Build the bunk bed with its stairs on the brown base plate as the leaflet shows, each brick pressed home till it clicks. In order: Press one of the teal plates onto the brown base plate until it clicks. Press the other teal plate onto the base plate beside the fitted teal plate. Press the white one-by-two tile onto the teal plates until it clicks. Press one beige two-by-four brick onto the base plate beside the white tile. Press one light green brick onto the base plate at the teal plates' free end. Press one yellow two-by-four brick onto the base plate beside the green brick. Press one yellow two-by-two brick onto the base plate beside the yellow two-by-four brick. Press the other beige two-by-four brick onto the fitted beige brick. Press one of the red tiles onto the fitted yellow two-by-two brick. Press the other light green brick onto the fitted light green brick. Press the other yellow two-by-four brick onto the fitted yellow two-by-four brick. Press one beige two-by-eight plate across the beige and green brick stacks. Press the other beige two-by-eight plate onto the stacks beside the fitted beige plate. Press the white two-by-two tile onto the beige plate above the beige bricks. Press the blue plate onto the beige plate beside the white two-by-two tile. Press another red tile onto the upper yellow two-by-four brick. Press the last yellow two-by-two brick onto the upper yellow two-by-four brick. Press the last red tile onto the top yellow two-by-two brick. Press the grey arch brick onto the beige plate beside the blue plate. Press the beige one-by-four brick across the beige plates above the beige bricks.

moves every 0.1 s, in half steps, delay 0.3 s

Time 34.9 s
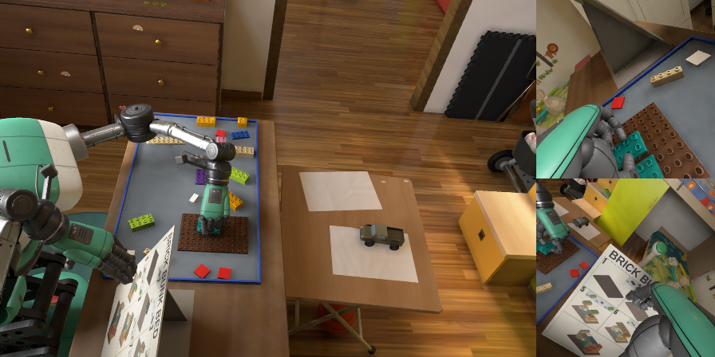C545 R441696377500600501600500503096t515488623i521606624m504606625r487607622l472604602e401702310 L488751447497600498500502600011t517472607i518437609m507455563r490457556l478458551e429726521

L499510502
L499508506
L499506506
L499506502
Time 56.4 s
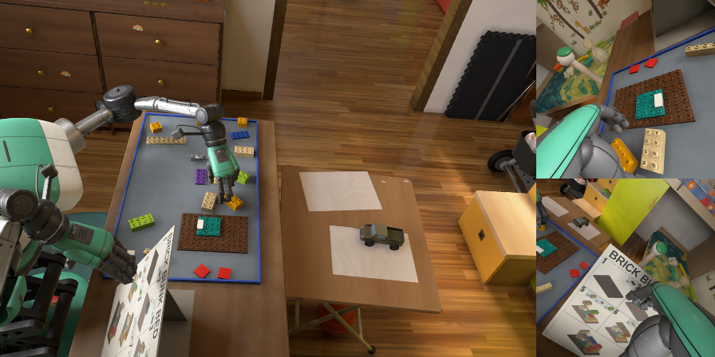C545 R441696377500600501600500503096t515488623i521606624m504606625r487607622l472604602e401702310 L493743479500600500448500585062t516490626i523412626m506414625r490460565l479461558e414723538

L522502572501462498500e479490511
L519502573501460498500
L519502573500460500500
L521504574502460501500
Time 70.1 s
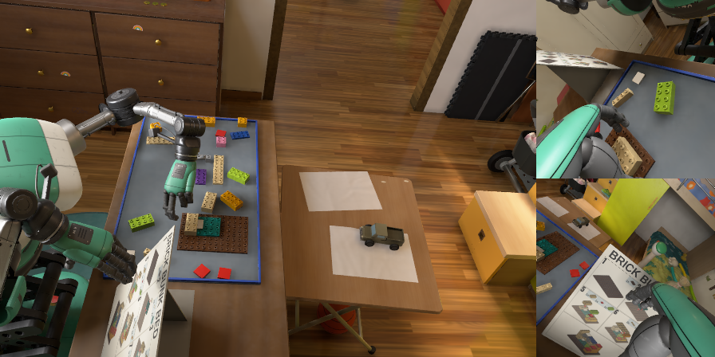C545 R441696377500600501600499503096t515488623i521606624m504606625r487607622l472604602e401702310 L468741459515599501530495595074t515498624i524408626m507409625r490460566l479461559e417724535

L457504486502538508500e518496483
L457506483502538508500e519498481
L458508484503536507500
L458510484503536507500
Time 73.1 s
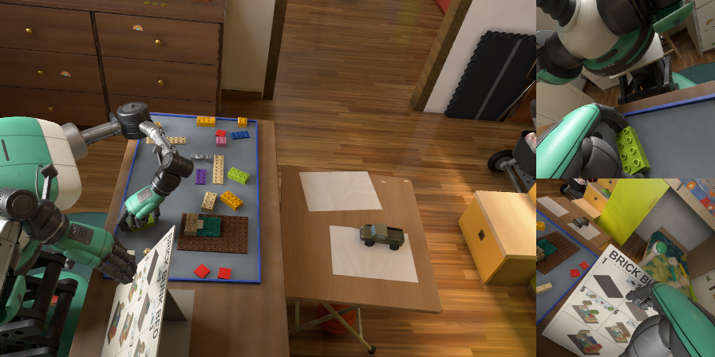C545 R441696377500600501600500503096t515488623i521606624m504606625r487607622l472604602e400702310 L442754450500600500587500549065t515493624i524412626m507413625r490460566l479461559e425729527

Lt500496500i500501500m500502500
Lt501488500i500502500m500505500r500500498l500499499
Lt501482499i499505500m500508499r500500497l500500497
L500498500t501483499i499507500
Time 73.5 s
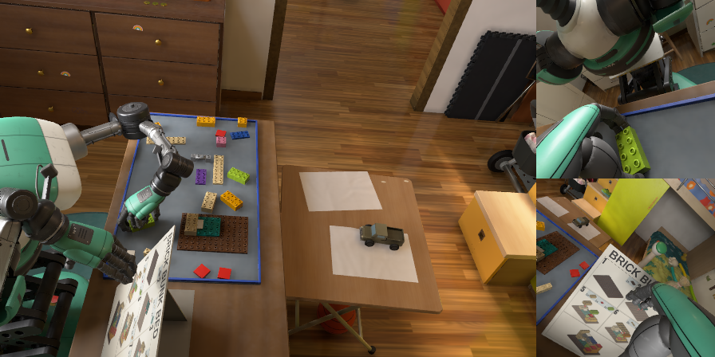C545 R441696377500600501600500503096t515488623i521606624m504606625r487607622l472604602e400702310 L442754450500600500587500549062t515493624i524416626m507415625r490460566l479461559e425729527

L500494500t501483498i499508499m499509498r500500497l501500497
L500488500m499510498r500500497
L498482499l501499498
L498482499r500500497l500500498
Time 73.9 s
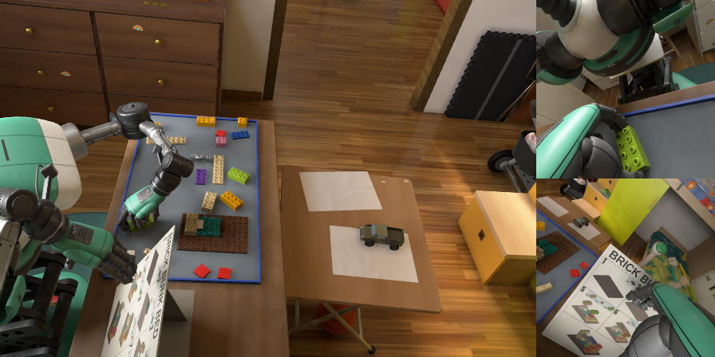C545 R441696377500600501600500503096t515488623i521606624m504606625r487607622l472604602e400702310 L443753450500600500587500549059t515490625i524416626m507416626r490460563l479461557e425729527

hold
L499500502m500509499r500499497l500499498
hold
hold
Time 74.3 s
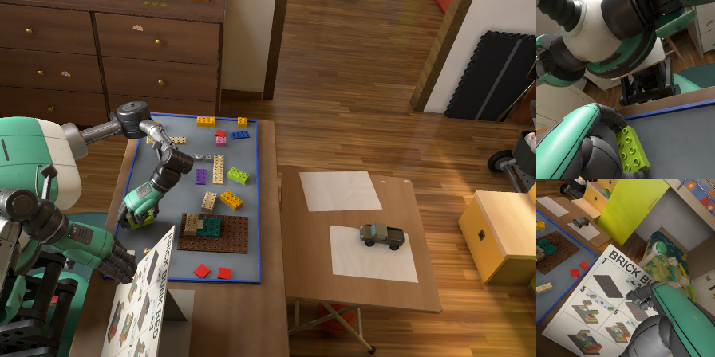C545 R441696377500600501600500503096t515488623i521606624m504606625r487607622l472604602e400702310 L442750450500600500587500549059t515490624i523416625m506416625r490460560l479461554e425728527

L507488500500496500500t500484498r500499499l500499499
L518474502500490500500
L538470502500480500500
L555474503500472500500r499499499l500499499e504476493
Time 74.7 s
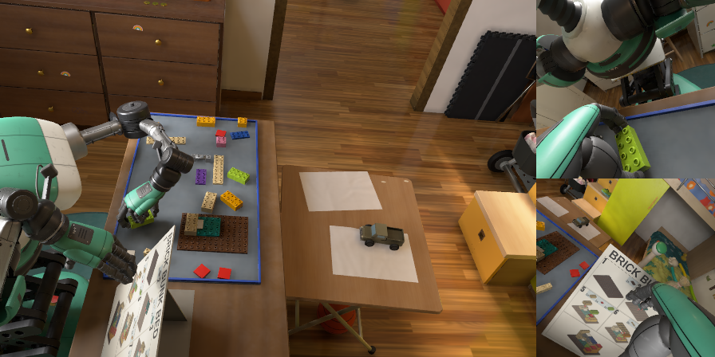C545 R441696377500600501600500503096t515488623i521606624m504606625r487607622l472604602e400702310 L442750450500600500587500549059t515490624i523416625m506416625r490459557l479460552e425728527

L568482504500466500500
L574486505500462500500
L576490506500460500500
L574492505501462498500
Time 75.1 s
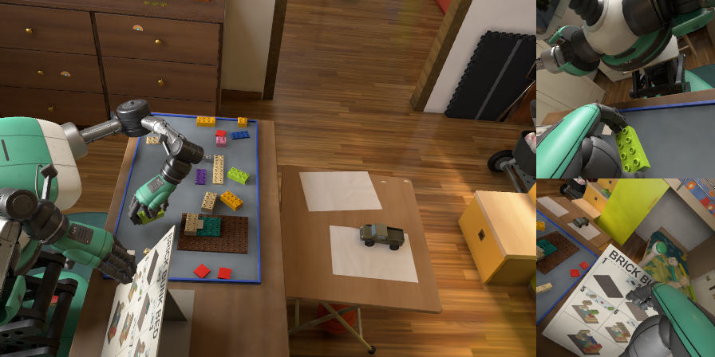C545 R441696377500600501600500503096t515488623i521606624m504606625r487607622l472604602e401702310 L451743451499600500579501562059t515490624i523416625m506416625r490458556l478458551e426725525

L574496505501462498500e508484486
L574500505501462498500e506482487
L574502505499460497500
L574500505499460497500
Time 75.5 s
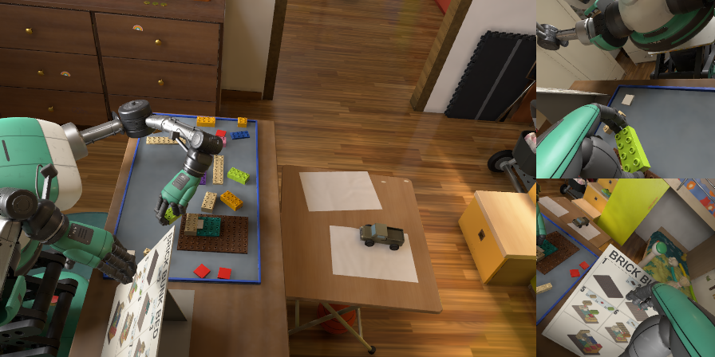C545 R441696377500600501600500503096t515488623i521606624m504606625r487607622l472604602e401702310 L465741451499600500561501579059t515490624i523416625m506416625r490458556l478458551e428724523

L574506505500462500500
L577508505500462500500
L575512504501462498500
L570514505501462498500e512488477
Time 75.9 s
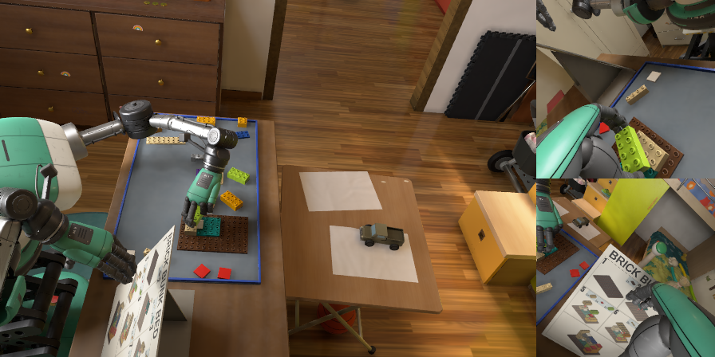C545 R441696377501600501600499503096t515488623i521606624m504606625r487607622l472604602e401702310 L481741452499600499537501593059t515490624i523416625m506416625r490458556l478458551e430721519

L558520505501468498500e509490482
L543524503501476498500
L523526500
L507522500
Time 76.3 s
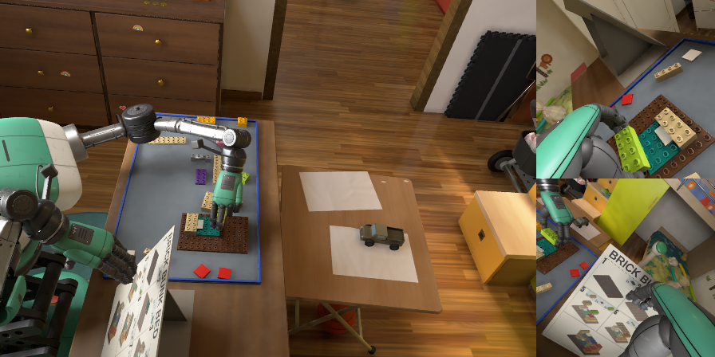C545 R441696377500600501600500503096t515488623i521606624m504606625r487607622l472604602e401702310 L498743452499600499508501600059t515490624i523416625m506416625r490458556l478458551e433721514

L500516500
L499510502
L500506500
L498504499
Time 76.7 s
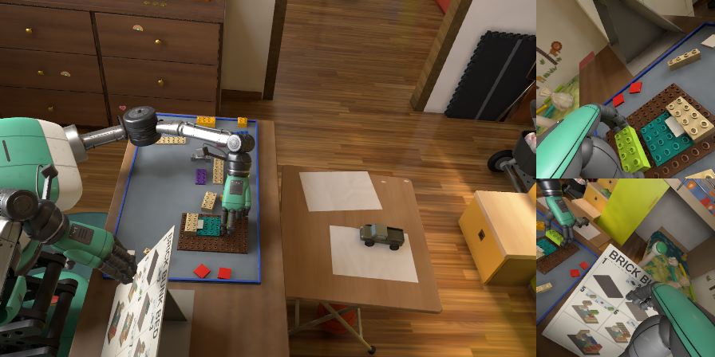C545 R441696377500600501600500503096t515488623i521606624m504606625r487607622l472604602e401702310 L502747452499600499500501600059t515490624i523416625m506416625r490458556l478458551e434722512

hold
Lt499483498i500507500m500509498r500499500
hold
L497508501499498497500
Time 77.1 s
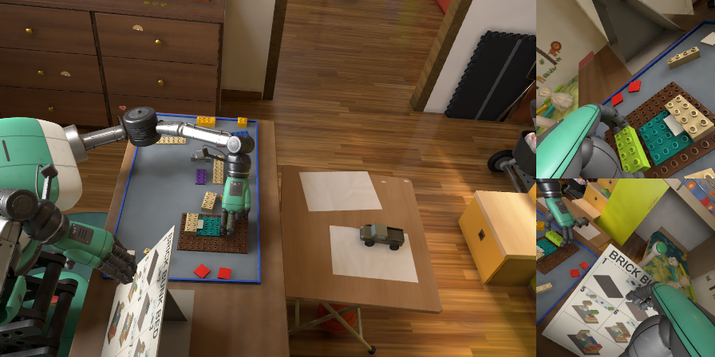C545 R441696377500600501600500503096t515488623i521606624m504606625r487607622l472604602e401702310 L502748452499600500500500600059t515490624i523416625m506416625r490458556l478458551e434722513

L494516499499498495500
L496518500
L496512500
L496508500t502484499
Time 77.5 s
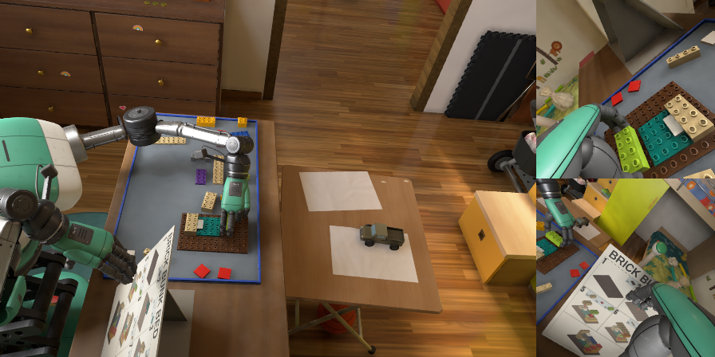C545 R441696376500600501600500503096t515488623i521606624m504606625r487607622l472604602e401702310 L502749452501600499499501600059t514490624i524416625m506416625r490457556l478458551e433722513

L496508500
hold
L497506501
L500506500
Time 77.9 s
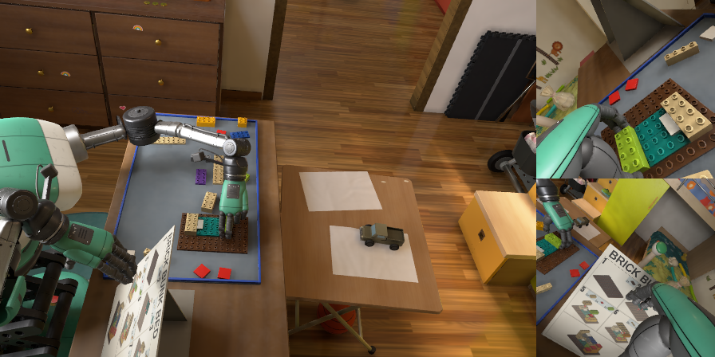C545 R441696376500600501600500503096t515488623i521606624m504606625r487607622l472604602e401702310 L501751452502600499499501600059t514490624i524416625m506416625r490457556l478458551e432724516

hold
hold
L500504500t500487499i500505500m500507499
Lt500496500i500502500m500502500
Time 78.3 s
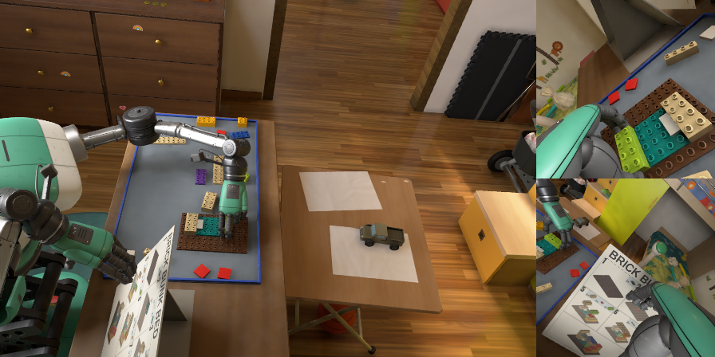C545 R441696377500600501600500503096t515488623i521606624m504606625r487607622l472604602e401702310 L501751452502600499499501600059t515490624i524416625m506417625r490457556l478458551e432724516

L500502500t500501500i500499500m500499500
L500498500t500501500i500499500m500499500
L500478500t500502500i500498500m500498500
L500458504501498498500t500502500i500497500m500498500
L500462519505500489500t500505500i500495500m500495500r500501501l500501501
L500484538509500482500t500504500i500497500m500496500r500500503e482480526
L501500548511500478500t500502500r500501504l501502505e472486539
L501504545511500478500r500501503l501501504
